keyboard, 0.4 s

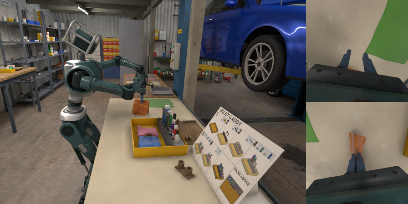R -73 472 1439, 0 100 -1, 18 -1 -98, 4. L -109 447 1655, -1 100 -1, 99 1 17, 36. Base. Camera 588, 1 31 95, 100 -4 0

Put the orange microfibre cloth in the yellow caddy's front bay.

R> d2 r42 s10 z2
